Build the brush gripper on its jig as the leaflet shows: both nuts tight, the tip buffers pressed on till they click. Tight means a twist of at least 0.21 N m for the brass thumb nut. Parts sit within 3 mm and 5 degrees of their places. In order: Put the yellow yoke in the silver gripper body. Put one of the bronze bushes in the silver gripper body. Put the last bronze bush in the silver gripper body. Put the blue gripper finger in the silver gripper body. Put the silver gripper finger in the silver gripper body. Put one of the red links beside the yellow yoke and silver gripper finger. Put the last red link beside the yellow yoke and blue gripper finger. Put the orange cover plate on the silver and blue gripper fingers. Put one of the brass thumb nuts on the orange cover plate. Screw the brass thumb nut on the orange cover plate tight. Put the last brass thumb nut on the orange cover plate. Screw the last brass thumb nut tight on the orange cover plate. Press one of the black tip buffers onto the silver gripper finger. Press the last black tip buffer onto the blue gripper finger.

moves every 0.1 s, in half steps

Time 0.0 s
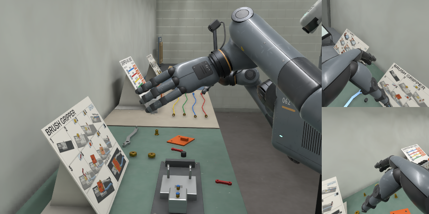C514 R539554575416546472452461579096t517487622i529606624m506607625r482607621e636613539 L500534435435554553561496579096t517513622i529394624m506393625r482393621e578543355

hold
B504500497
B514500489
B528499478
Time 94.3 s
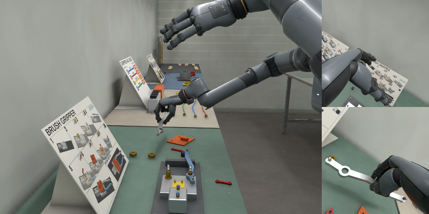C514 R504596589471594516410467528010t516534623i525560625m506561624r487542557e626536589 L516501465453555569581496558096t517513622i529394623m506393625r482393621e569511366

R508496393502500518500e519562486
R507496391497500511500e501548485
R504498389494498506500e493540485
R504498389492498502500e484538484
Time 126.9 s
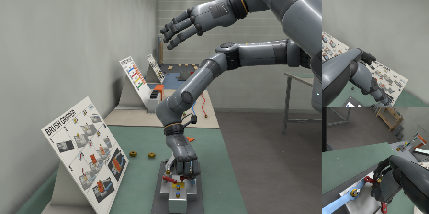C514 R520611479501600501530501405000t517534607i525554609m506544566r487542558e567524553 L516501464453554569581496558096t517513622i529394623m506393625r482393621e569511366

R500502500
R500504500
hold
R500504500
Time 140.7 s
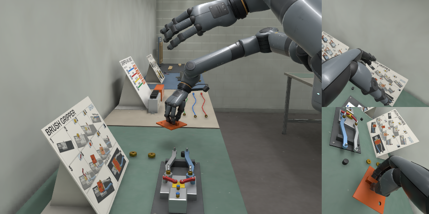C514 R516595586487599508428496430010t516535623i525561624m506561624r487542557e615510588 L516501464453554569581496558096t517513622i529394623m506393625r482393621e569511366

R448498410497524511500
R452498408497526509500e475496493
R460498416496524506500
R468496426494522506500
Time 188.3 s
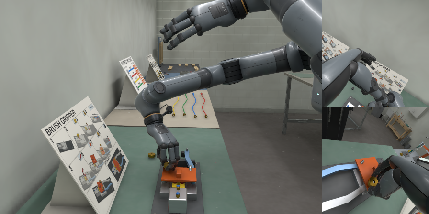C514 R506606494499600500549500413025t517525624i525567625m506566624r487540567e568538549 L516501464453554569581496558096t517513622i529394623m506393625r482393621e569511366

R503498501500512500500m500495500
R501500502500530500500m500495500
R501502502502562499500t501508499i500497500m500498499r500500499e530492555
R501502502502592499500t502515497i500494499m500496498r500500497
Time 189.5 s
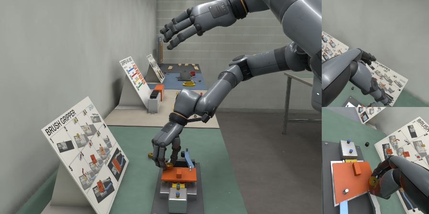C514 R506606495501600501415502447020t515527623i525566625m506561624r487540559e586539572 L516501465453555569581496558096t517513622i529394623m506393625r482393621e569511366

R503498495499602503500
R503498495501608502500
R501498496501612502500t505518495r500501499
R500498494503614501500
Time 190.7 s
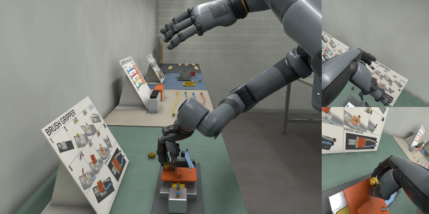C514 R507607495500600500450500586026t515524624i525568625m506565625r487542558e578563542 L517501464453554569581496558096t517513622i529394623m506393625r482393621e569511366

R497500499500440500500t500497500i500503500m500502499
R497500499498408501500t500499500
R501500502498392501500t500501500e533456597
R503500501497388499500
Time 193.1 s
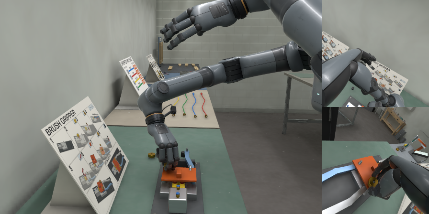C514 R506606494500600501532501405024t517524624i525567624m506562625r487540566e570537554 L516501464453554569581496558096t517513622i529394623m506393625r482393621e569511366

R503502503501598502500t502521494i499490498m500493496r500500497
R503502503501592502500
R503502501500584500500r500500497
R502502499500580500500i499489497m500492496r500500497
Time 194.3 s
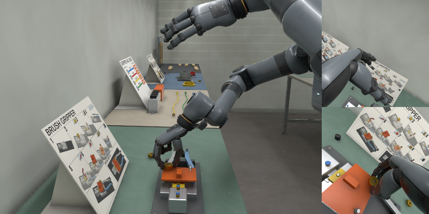C514 R507607496501600500400501509020t515527623i525566624m506561624r487541557e585549565 L517501465453555569581496558096t517513622i529394623m506393625r482393621e569511366

R498498494503614503500e462552414
R498496494503614503500
R498496494503602501500t503511498i499494499m500497499
R496496495502572499500t501502500i500499500m500499500
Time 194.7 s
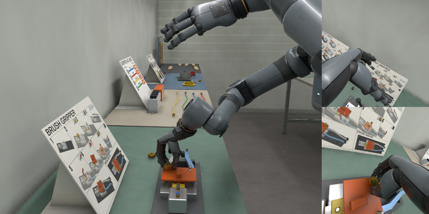C514 R507607495501600499438501578021t514527623i525566625m506561624r487542557e578560547 L517501464453554569581496558096t517513622i529394623m506393625r482393621e569511366

R496496495503544501500t501499500i500501500m500501500
R497498497501520502500t501499500i500502500m500501500
Rt501499500i500503500m500501499
Rt501498500i500503500m500501499
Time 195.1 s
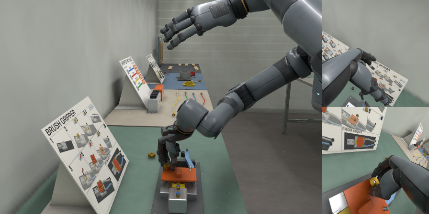C514 R507607495500600500454500589026t514524623i525568625m506564625r487542557e577562541 L516501464453554569581496558096t517513622i529394623m506393625r482393621e569511366

Ri500501500m500502499
hold
hold
R502500499500498500500t500501500
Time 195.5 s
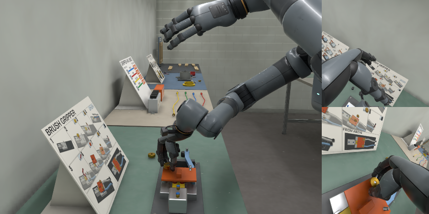C514 R506607495500600500454500589029t515523623i526569625m506567624r487542557e577562541 L516501464453554569581496558096t517513622i529394623m506393625r482393621e569511366

R502500499500492500500e497492509
R500500500500480500500
R498498501500460500500m500499500
R500500500499430498500
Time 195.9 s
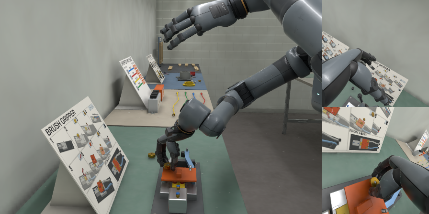C514 R506607495500600500440500580028t515524623i526569625m506567624r487542557e577560546 L516501464453554569581496558096t517513622i529394623m506393625r482393621e569511366

R500500500499408498500m500499500e527464584
R503500501498398501500
R501500502498396501500m500499500
R500500500497396499500e531448570
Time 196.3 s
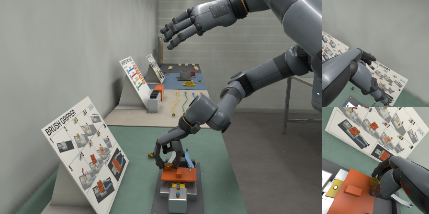C514 R506607495500600501402500521028t515524623i526569625m506566624r487542557e584552562 L517501465453554569581496558096t517513622i529394623m506393625r482393621e569511366

R500500500497396499500
R500500500497396499500
R500500500496400499500e496432527
R500500500496412499500e480424511
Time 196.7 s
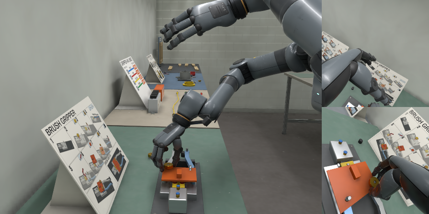C514 R506607495500600501415501448031t515523623i526575626m506566624r487542557e586539571 L516501465453554569581496558096t517513622i529394623m506393625r482393621e569511366

R504500499497424499500
R509500495499434498500t502501500i500494499m500496500r500498510
R516500491499446496500i499494499
R521498487497462497500i500495499m500496500
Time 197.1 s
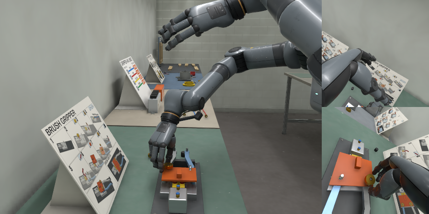C514 R503606496498600501444500417031t516524623i526579626m506564624r487540562e581529570 L515502465453555569581496558096t517513622i529394623m506393625r482393621e569511366

Rm500496500
R531500484499498496500m500496500
R531500484500514494500i500497499m500496500
R529500485500530494500m500496500
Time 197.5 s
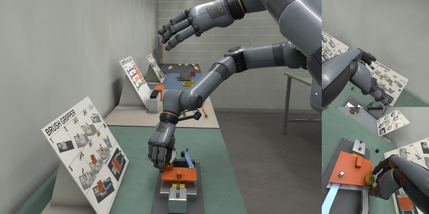C514 R503606496498600501446500416028t517524623i526579625m506558624r487540567e581528570 L515502465453555569581496558096t517513622i529394623m506393625r482393621e569511366

R527500485499550496500m500496500
R522500489497564497500i500499499m500496500e525544511
R514500491497576499500m500495500
R508500493497592499500t500505499i500498500m500497498
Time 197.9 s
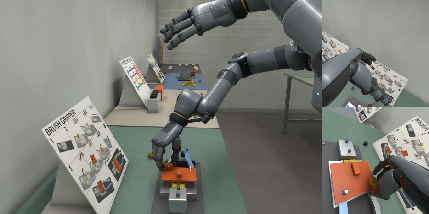C514 R506606495500600501414501449028t517524624i526578624m506558626r487540567e585536572 L517501464453554569581496558096t517513622i529394623m506393625r482393621e569511366

R506502494498602501500t501512498i500495500m500492496r500500497
R504502494500604500500t502518495i499492499m500489493e483560455
R504500492500604500500t503518495m500488494r500500497
R501500491501604502500t503518495i500494499m500487494r500500497e464550428
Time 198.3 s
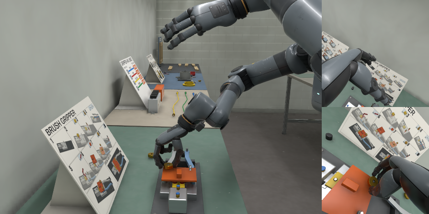C514 R507607496501600500402501521022t516527623i526571624m506559625r487540564e583549564 L517501465453555569581496558096t517513622i529394623m506393625r482393621e569511366

R499500492501606502500i500497500r500500497e462546415
R498498492503604501500t502517496r500500497e464542407
R496498493503588501500r500500497e471530417
R496498493503562501500
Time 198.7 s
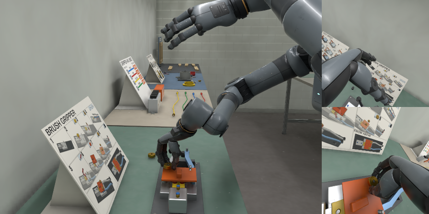C514 R507607496500600500441500581020t516527623i525568624m506559626r487540560e576557547 L517501465453554569581496558096t517513622i529394623m506393625r482393621e569511366

R494500496500536500500r500501497
R494500496
hold
Rr500501499
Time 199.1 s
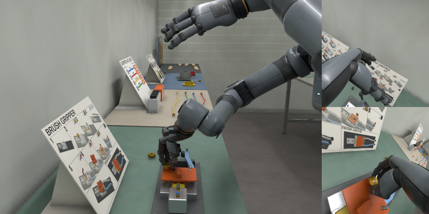C514 R507607495501600500454500589020t516527623i525568624m506559626r487542557e575559543 L517501465453554569581496558096t517513622i529394623m506393625r482393621e569511366

Rt503516496m500487495
Rt501508499m500494498
R492498496t500499500m500499500r500499501
Ri500501500m500501500
R492500496499498503500t500499499i500502500m500501499
R494500496499488503500t500499499i500503500m500502499
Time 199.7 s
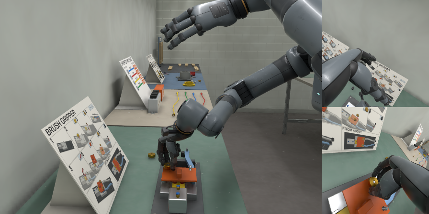C514 R507607495500600500453500588025t515524623i526569624m506563627r487541558e575559543 L517501464453554569581496558096t517513622i529394623m506393625r482393621e569511366

R497500497500478500500t501498500i500504500m500502499
R497498499500450500500t501498500i500502500m500501499
R497498499498416501500i500499500
R502500499497396499500t500501500i500497500e531456591
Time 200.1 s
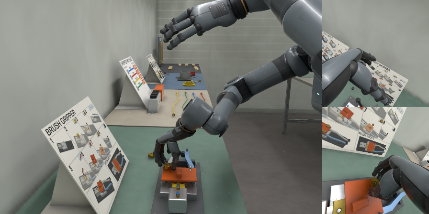C514 R506607495500600500424500565030t516522623i526572624m506565626r487541558e578555552 L516501464453554569581496558096t517513622i529394623m506393625r482393621e569511366

R503500501497390499500t500501500i500496500
R503500501497388499500i500497500
R502502499497388499500i500498500e529442564 L500500500
R499500498497392499500m500499500 L499500498
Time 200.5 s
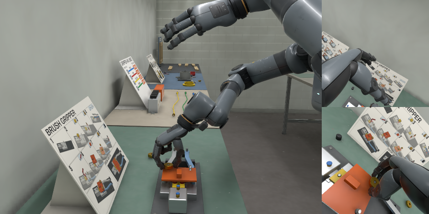C514 R506607495501600501401501488027t516523623i525568624m506565625r487541558e585544568 L517501465453554569581496558096t517513622i529394623m506393625r482393621e569511366

R499500498497398499500e498430528
R500502500497408499500e482422510
R501502502497420499500
R501502502497428499500
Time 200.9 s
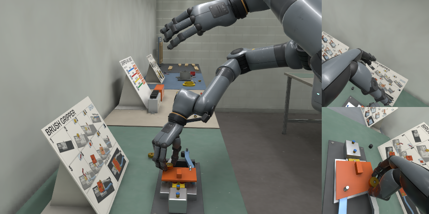C514 R506606495500600501431501428026t516523623i525568624m506564625r487541558e582529571 L516501464453554569581496558096t517513622i529394623m506393625r482393621e569511366

R501502502499432498500
R501500497499430498500i500499500e478510476
R501500497499426496500m500501501e482548470
R503500497497422497500
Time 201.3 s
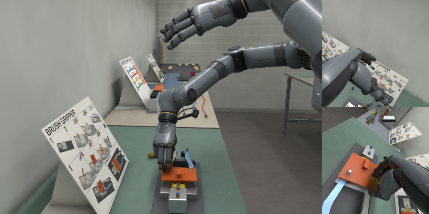C514 R506606495500600501476501403026t516523623i525568624m506564625r487541558e577530566 L516501464453554569581496558096t517513622i529394623m506393625r482393621e569511366

R502500499497410499500m500501501
R500498500500400500500t501502501i500500501m500498500r500499509
R499498498499416498500t501505501i500502501m500497499
R500498500499446498500t500505500
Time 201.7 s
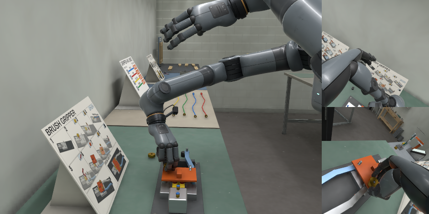C514 R506606494500600500539500408025t517524624i525568625m506563626r487540564e569536552 L516501464453554569581496559096t517513622i529394623m506393625r482393621e569511366

R501498502500474500500t500505499i500498500m500495498
R501498502503496501500t501514496i499493498m500492496r500501498
R502500499503514501500t502522493i499489497m500488495r500500497
R502500499502530499500t502524492i499490497m500487494r500500497
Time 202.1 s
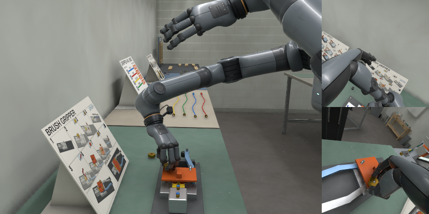C514 R506607494500600500546500411021t517526624i525566624m506562625r487540565e568537550 L516501464453554569581496558096t517513622i529394623m506393625r482393621e569511366

R503498501503562501500t503525492i499490497m500487494r500500497e529488558
R503500501503592501500r500500497
R503500503501598502500m500488495r500500497
R503500503501590502500r500500497e542470560
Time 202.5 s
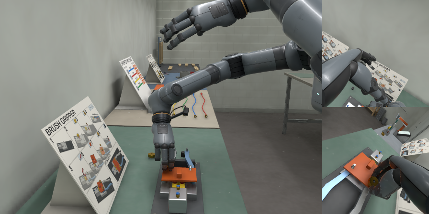C514 R506606495500600501492501400020t516527623i525566624m506561624r487540561e576534563 L516501464453554569581496558096t517513622i529394623m506393625r482393621e569511366

R503502501501584502500
R504502501499578503500t504523492r500501498
R504500499498574501500e532510528
R505500496498574501500
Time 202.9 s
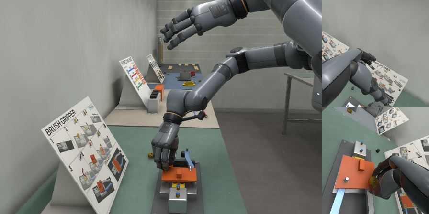C514 R506606495501600501438501421020t516527623i525566624m506560625r487541558e582531571 L516501464453554569581496558096t517513622i529394623m506393625r482393621e569511366

R505500496501582502500r500501498
R504500494499590503500
R503500495499600503500
R503498495501608502500
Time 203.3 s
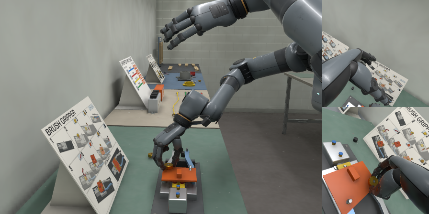C514 R506607495501600500403501475020t516527623i525566624m506560625r487542556e586543570 L517501465453555569581496558096t517513622i529394623m506393625r482393621e569511366

R500498494501612502500e473556443
R500498494501612504500
R498498494501612504500
R498498494501612502500t504523493m500490496r500501500e462544401
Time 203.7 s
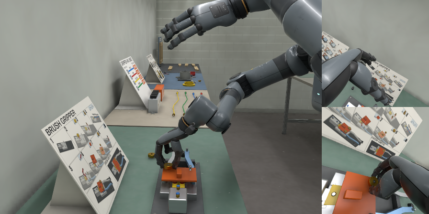C514 R507607496501600500416501554020t516527623i525565624m506560625r487542556e580555556 L517501465453554569581496558096t517513622i529394623m506393625r482393621e569511366

R498496494503594501500t502511497i500496499m500495498
R496496495503564501500t501500500i500501500m500499500r500499500
R496498495501534502500t501499500i500501500m500501500r500499500
Rt501499500i500502500m500501499
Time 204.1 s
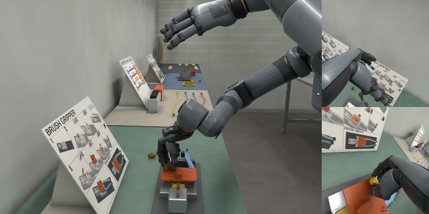C514 R507607495501600500453500588024t515525623i525567624m506562626r487542556e576560542 L516501464453554569581496558096t517513622i529394623m506393625r482393621e569511366

R497498497501492502500t501499500i500502500m500501499
R497498497500476500500t501497500i500503500m500502499
R497498499498450501500
R497500499498422501500i500501500e520468575
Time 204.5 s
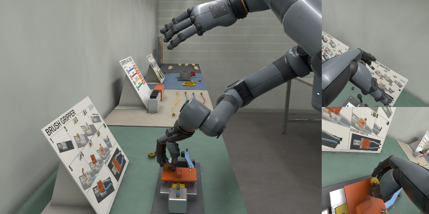C514 R506607495501600500437500578029t516522623i526570624m506566625r487542556e577558547 L516501464453554569581496558096t517513622i529394623m506393625r482393621e569511366

R500500500498404501500t500500499i500498500
R503500501498398501500t500501500
R503500501497398499500e535454577
R502500499497398499500
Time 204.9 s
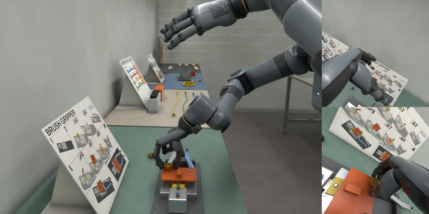C514 R506607495501600501401500516028t516522623i525568624m506566624r487542556e583549564 L517501464453554569581496558096t517513622i529394623m506393625r482393621e569511366

R500500500497398499500e521442552
R500500500497398499500m500502500r500500502
R500500500496406499500e492430521
R504500499496418499500
